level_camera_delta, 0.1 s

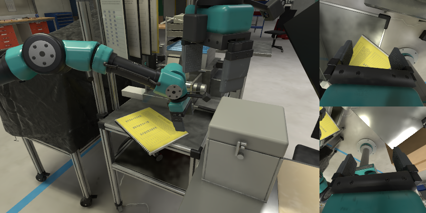R 83 112 319, 0 100 0, 44 0 -90, 94. L 91 419 649, 25 97 5, -41 15 -90, 94. Camera 517, -1 48 88, 100 2 0

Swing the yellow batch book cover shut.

R500500500 L486503490501512497500
